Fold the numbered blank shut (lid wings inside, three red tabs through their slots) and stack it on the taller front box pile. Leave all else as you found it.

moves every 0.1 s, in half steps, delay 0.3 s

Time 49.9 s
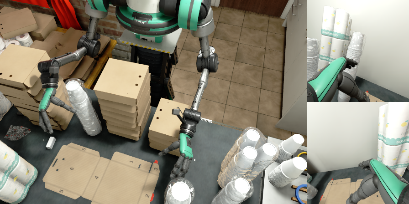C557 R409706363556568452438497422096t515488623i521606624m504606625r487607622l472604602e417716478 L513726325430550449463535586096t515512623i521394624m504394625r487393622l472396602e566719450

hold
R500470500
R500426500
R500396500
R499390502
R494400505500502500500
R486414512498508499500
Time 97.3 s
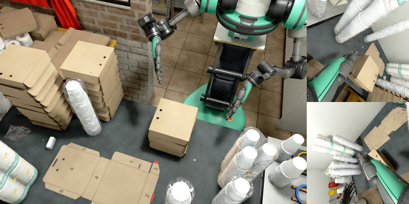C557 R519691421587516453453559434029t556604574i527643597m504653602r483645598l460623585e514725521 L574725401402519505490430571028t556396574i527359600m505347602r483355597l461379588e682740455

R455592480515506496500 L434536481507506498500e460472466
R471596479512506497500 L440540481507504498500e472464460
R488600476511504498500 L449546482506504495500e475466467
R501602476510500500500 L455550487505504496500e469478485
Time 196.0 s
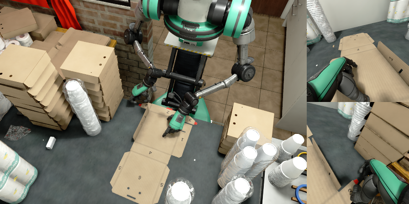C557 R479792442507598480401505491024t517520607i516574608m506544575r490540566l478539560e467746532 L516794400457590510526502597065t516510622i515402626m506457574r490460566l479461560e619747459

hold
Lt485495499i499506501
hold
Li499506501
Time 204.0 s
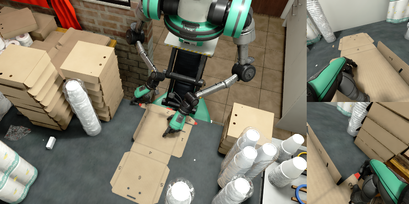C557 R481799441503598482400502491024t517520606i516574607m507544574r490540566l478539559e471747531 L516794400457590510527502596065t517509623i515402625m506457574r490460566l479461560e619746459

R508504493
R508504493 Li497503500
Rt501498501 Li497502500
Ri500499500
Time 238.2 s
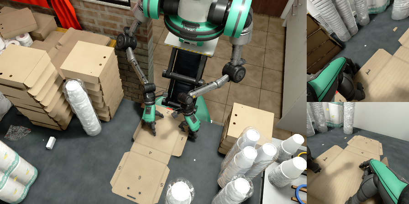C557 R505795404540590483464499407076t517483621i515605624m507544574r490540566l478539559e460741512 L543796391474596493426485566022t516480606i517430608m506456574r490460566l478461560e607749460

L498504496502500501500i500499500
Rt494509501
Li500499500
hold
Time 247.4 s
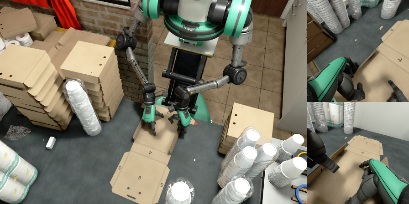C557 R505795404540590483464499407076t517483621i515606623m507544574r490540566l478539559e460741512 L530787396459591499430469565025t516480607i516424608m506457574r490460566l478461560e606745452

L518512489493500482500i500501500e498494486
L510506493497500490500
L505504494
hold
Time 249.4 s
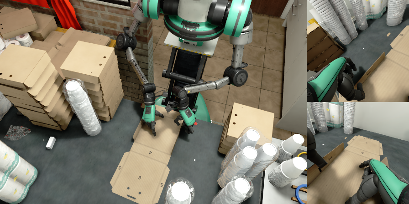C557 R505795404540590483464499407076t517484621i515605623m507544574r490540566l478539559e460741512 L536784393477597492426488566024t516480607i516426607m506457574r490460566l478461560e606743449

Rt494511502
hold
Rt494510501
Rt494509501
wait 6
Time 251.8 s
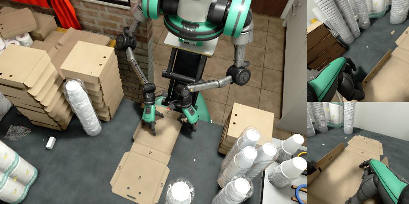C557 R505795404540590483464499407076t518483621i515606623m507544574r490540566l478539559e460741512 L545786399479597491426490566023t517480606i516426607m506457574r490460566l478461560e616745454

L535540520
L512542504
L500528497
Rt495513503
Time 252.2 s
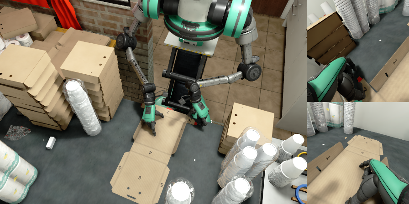C557 R505795404540590483464499407076t517483621i515605623m507544574r490540566l478539559e460741512 L559792409483598489425494566024t516480606i516426607m506457574r490460566l478461560e628743460

hold
hold
Rt494512502
hold
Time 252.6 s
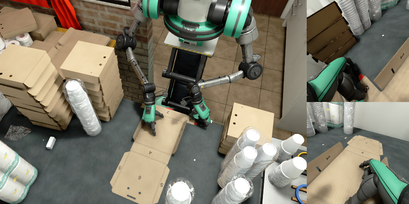C557 R505795404540590483464499407076t518484621i515605623m507544574r490540566l478539559e460741512 L560797409484598489425495566024t516480606i516426607m506457574r490460566l478461560e628744460

Rt494511502 L498506496
L498510496
L501510496
Rt494510502 L501510496
L500512497
L498512496
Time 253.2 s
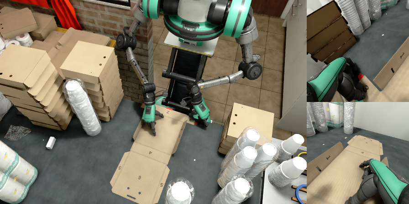C557 R505795404540590483464499407076t517484621i515606623m507544574r490540566l478539559e460741512 L559798409484598489425495566024t516480606i516426607m506457574r490460566l478461560e628744460

L498502496
Rt494510501
Li500500501
hold
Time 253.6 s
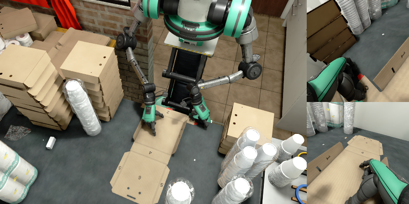C557 R505795404540590483464499407076t517484621i515606623m507544574r490540566l478539559e460741512 L560798409484598489425495566024t516480606i516426607m506457574r490460566l478461560e628744461

Rt494509502 L500502497
hold
Rt494510502
hold
L498504496500500500500
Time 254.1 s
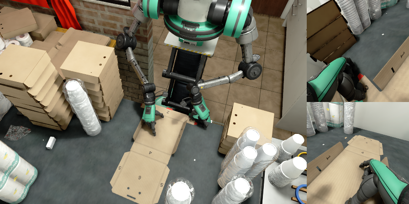C557 R505795404540590483464499407076t517483621i515605623m507544574r490540566l478539559e460741512 L560798409484598489425495566024t517480606i517426608m506457574r490460566l478461560e628744461

Rt494511502 L494504498
L490504500
L489504502
L489504502
L489504502
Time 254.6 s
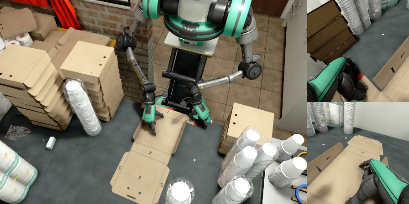C557 R505795404540590483464499407076t517483621i515605623m507544574r490540566l478539559e460741512 L559798409484598489425495566024t517480606i517426608m506457574r490460566l478461560e627744461

L487504501
Rt494512503 L487504501
L488504499
L490504500
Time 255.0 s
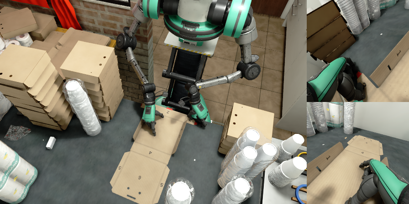C557 R505795404540590483464499407076t517483621i515605623m507544574r490540566l478539559e460741512 L557798410484598489425495566024t517480606i517426607m506457574r490460566l478461560e625745461

L489506502
Rt494513503 L486506502
L501502496
Rt494512502 L502504494
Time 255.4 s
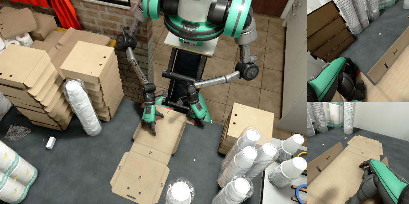C557 R505795404540590483464498407076t517483621i515605624m507544574r490540566l478539559e460741512 L555798410484598489425495566025t517480606i516425608m506457574r490460566l478461560e624746461

Li500504500
Rt494511502
hold
Rt494510502 Li500503500
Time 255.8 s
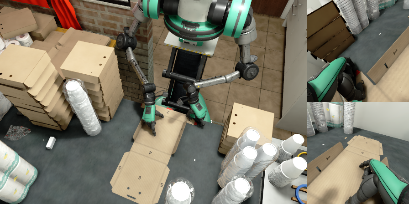C557 R505795404540590483464499407076t517484621i515605623m507544574r490540566l478539559e460741512 L555798410484598489425495566024t517480606i516425608m506457574r490460566l478461560e624746461

Rt494509501
hold
L494506498500500497500
L490506500499500494500
Rt494510502 L489504502499502494500i500503500
Li500503500
L491504498500502497500t500499500i501504499m500500499
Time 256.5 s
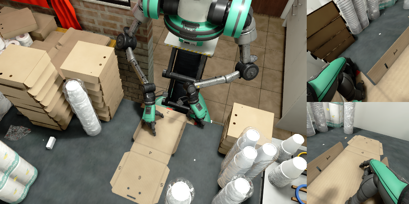C557 R505795404540590484464499407076t517484621i515606623m507544574r490540566l478539559e460741512 L555798410485598488425497566024t516480606i516425608m506457574r490460566l478461560e623746461

L491504498499500494500t500496500i501507498m500500497r500500497l500500498
L491504498498500493500t500494499i501509497l501500497
Ri499486503 L491504498498502493500t501494499i502511496m500500497r500500497
L491502498497502490500t501490498i503515495m500500497r500500497l501499497
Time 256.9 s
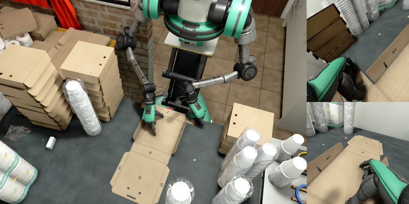C557 R505795404540590483464499407076t517483621i515606623m507544574r490540566l478539559e460741512 L555798411489599487425500566025t516479606i516423608m506457574r490460566l478461559e621746461

L491502498497502490500t501491498i503517494m500500497r500500497
L490500500497502490500t500495499i502515495m500500497r500500497l500500498
L486500502498502493500t500502501i502510497m500500497r500500497l500500498
L485500504498502493500t499506502i501507498m500500497l500500498
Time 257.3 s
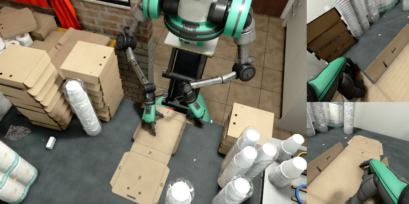C557 R505795404540590483464499407076t517483621i515605623m507544574r490540566l478539559e460741512 L555798410495599485425506566016t517471604i516425608m506457570r490460562l479460556e619747460

L485500504498502493500t500507502i501505499m500500497r500499497l500499498
L486500502499502492500t500506501i501505498m500499498
L487502501499502492500t500505500i501505498r500498500
L487500501498502493500t500503500m500499501l500500501
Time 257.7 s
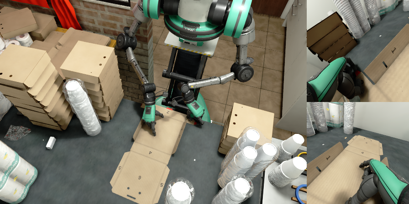C557 R505795404540590483464499407076t517483621i515605623m507544574r490540566l478539559e460741512 L555798411500598482425512565017t517472605i516424608m506457566r490460559l479460553e616747459

L487500501498502493500t499500500i501508498
L494496498504502505500t500498500i502510498
L504488495509502522500t500499500i501508498
L514492491511500526500t500504501i500503500m500501504r500501503l501501503
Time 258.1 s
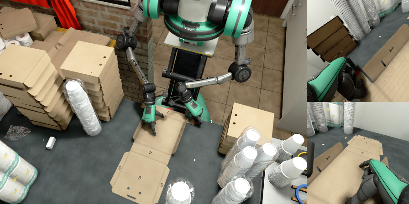C557 R505795404540590483464499407076t517483621i515605623m507544574r490540566l478539559e460741512 L554797411506598480426518565024t517477605i516422608m506456565r490458558l478459553e613747459

L519500487510500517500m500502508r500503505l501502504
L517512487508500513500m500501508l501502504e533490499
L509522492507500515500r500502503
L501522496i500499500r500500502l500500502
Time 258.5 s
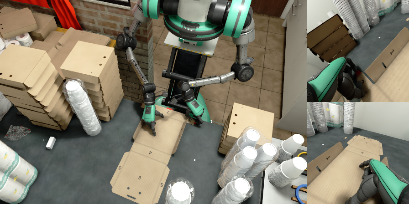C557 R505795404540590483464499407076t517483621i516605623m507544574r490540566l478539559e460741512 L555795411494599485425505566021t517478606i517428607m506456568r491459560l479460555e621746460

L496512499
L496506499
Lr500499501l500500501
hold
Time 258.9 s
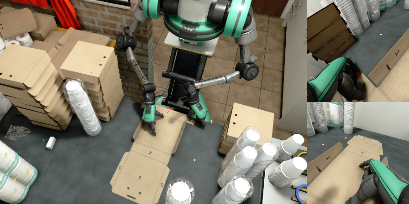C557 R505795404540590483464499407076t517483621i516605623m507544574r490540566l478539559e460741512 L557798410486598488425498566023t516480606i516426608m506457574r491461564l479462558e624745461

Lr499499501
hold
Lt500501501
L497504498
L493506500
L490506500
L487506501i500501500
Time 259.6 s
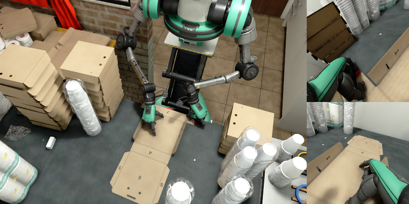C557 R505795404540590483464499407076t517483621i515605623m507544574r490540566l478539559e460741512 L556799410486598488425498566023t516480606i516426607m506457574r490460566l479461560e624746461

L487504501
L489504502t500502501
L492504501t500503501
Lt500503502
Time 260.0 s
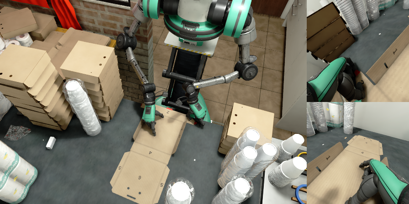C557 R505795404540590483464499407076t517483621i515605623m507544574r490540566l478539559e460741512 L555799411486598488425497566023t516479606i516426607m506457574r490460566l479461560e622746461

hold
hold
hold
L495504496498500493500
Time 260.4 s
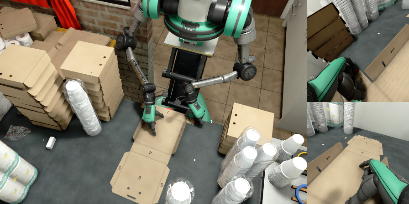C557 R505795404540590483464499407076t517483621i515605623m507544574r490540566l478539559e460741512 L554798411486598488425497566023t516480606i516426608m506457574r490460566l479461560e621746461

L494502498495500486500t500503501
L490502500493500485500
L487500501495502486500
Ri498486503 L486500502496502489500
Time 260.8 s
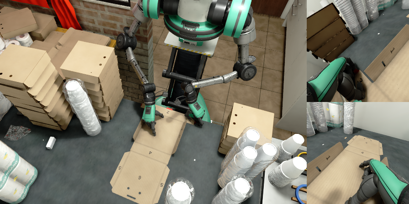C557 R505795404540590483464499407076t517483621i515605623m507544574r490540566l478539559e460741512 L554798411489599487425500566023t516479606i516426608m506457574r490460566l479461560e620747461

L487498501498500493500t501503501
L486496502501500498500
L484496501504500505500i500501500
L484496501504500511500t500499500
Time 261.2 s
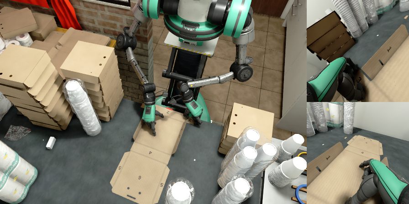C557 R505795404540590483464499407076t517483621i515605623m507544574r490540566l478539559e460741512 L552798412497599484426509566024t516480607i516426608m506457574r490460566l479461560e616747460

L486498502507500515500t500498499
L492504501507500515500
L497508498505498514500
L498508496503500510500
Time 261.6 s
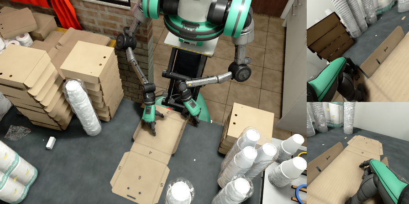C557 R505795404540590483464499407076t517483621i515605623m507544574r490540566l478539559e460741512 L549796413492599486425503566026t517482607i516426608m506457574r490460566l479461560e615748461

L498504496502500504500
hold
Li500499500
hold
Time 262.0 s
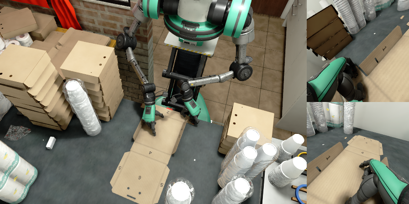C557 R505795404540590483464499407076t517483621i515605623m507544574r490540566l478539559e460741512 L548797414483598489425495566024t517481606i516427608m506457574r490460566l479461560e617748462

hold
L501504496
L501508496
hold
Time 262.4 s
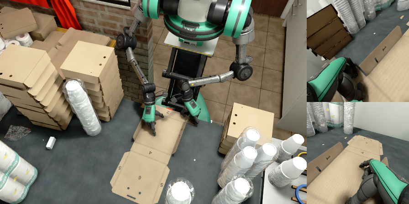C557 R505795404540590483464499407076t517483621i515605623m507544574r490540566l478539559e460741512 L548797414484598489425495566024t517481606i516426608m506457574r490460566l479461560e617748462

L500508497
L500510497
hold
Li499498502
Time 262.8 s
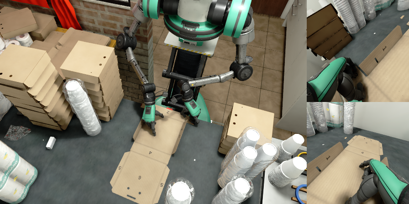C557 R505795404540590483464499407076t517483621i515605623m507544574r490540566l478539559e460741512 L548798413484598489425495566024t517481606i517427607m506457574r490460566l479461560e617748462

Rt493510502
Li499497503
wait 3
L497498498i499496503
Rt493509501 L500484497
L508458493i499497502
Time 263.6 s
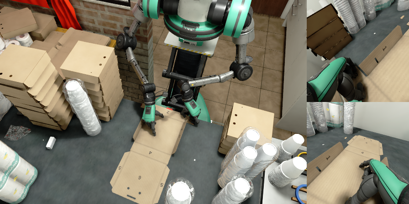C557 R505795404540590483464499407076t517483621i515605623m507544574r490540566l478539559e460741512 L548798413484598488425496566024t517481606i517427606m506457574r490460566l479461560e617748462

L513438489i500501499
L509454492i501502498
Rt494510502
Li500501499
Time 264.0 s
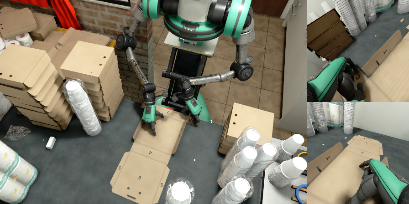C557 R505795404540590483464499407076t517483621i515605623m507544574r490540566l478539559e460741512 L549790413483598489425495566025t517481606i516424609m506457574r490460566l479461560e619747461

Li500501500
hold
hold
Rt494511502
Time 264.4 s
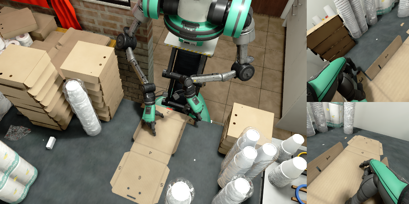C557 R505795404540590483464499407076t517483621i515605623m507544574r490540566l478539559e460741512 L550787413484598489425495566024t517481606i516426607m506457574r490460566l479461560e619747461

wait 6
Rt494512502
Rt494512503
hold
hold
hold
Rt494513503
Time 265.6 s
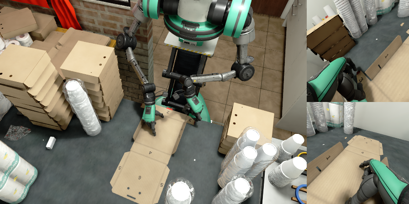C557 R505795404540590483464499407076t517483621i515605623m507544574r490540566l478539559e460741512 L550787413484598489425495566024t517481606i517426608m506457574r490460566l479461560e619747461

hold
hold
Rt494512502
Rt494511502
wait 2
Rt494510501
Rt494509501
hold
Rt494510502
hold
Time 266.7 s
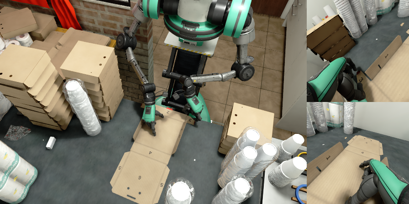C557 R505795404540590484464499407076t517484621i515606623m507544574r490540566l478539559e460741512 L550787413484598489425495566024t517481606i517426608m506457574r490460566l479461560e619747461

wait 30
Rt493510502
hold
hold
hold
hold
hold
Rt493509501
hold
hold
Rt494510502
hold
hold
Rt494511502
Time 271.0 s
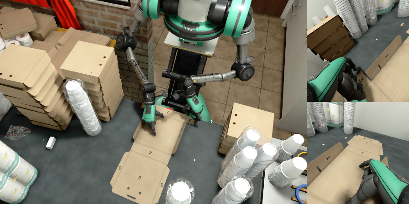C557 R505795404540590483464499407076t517484621i515605623m507544574r490540566l478539559e460741512 L550787413484598489425495566024t517481606i517426608m506457574r490460566l479461560e619747461

hold
hold
Rt494511502
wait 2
Rt494511503
hold
Rt494512503 L507502515
Rt494512502 L522500551e532500521
Rt494512502 L527500565e538498526
Rt494511502 L517502537
L504502508
hold
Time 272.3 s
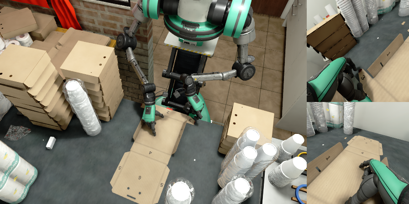C557 R505795404540590483464498407076t518483621i515605624m507544574r490540566l478539559e460741512 L553787420483598489425495566024t517481606i517426608m506457574r490460566l479461560e624747465

hold
hold
hold
Lt500502505i499496507m500500505r500500502
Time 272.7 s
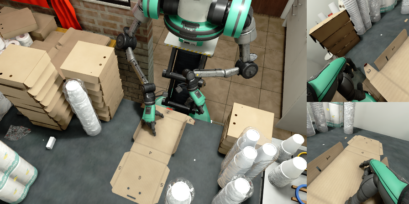C557 R505795404540590483464499407076t518484621i515605623m507544574r490540566l478539559e460741512 L554787423484598489425495566024t517481606i517426608m506457574r490460566l479461560e625747465

Rt494510502 Lt501510513i500485515m499495523r500501515l501502506
Lt502521517i501475516m498471544r499490540l501498528
Lt498527511i503477509m498449544r495452553l497472547
Lt498521504i505488502m499443526r498435538l492443538
Li504494499m500468507r499446514l492443516
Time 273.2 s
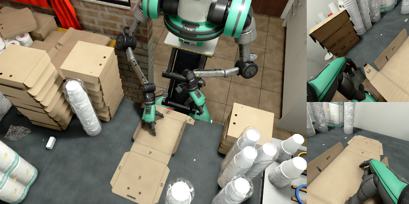C557 R505795404540590483464499407076t518484621i515605623m507544574r490540566l478539559e460741512 L554787423484598489425495566045t518491619i516410623m505451600r490461584l480464569e624747465

Rt494509501 Lt499504499m500483499r501478500l496462496
Lr501491499l500483494
Rt494510502 Lr500496499l500492496
Rt494509502
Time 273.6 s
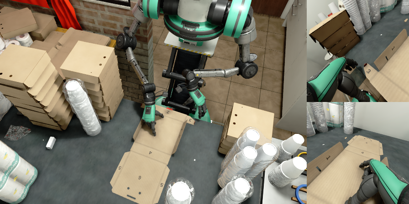C557 R505795404540590483464499407076t518484621i515605623m507544574r490540566l478539559e460741512 L554787423483598489425495566096t516511623i521395624m504398626r487397622l471404606e624747465

L492504504496494502500
L481506516489482504500
Rt494510502 L472508524484474505500
L471508526480472507500
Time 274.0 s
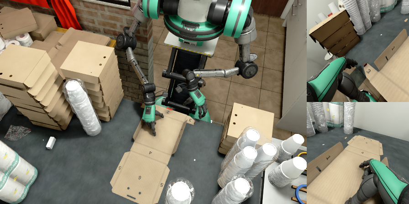C557 R505795404540590483464498407076t518483621i515605624m507544574r490540566l478539559e460741512 L553787424483598488424495565096t515512623i521395624m504394625r487393621l471396602e624747466

Rt494510502 L471508526480472507500e457518548
Rt494510502 L471508526481472509500e453518560
L471512523481474509500e451514563
L471520519480474507500e452508562
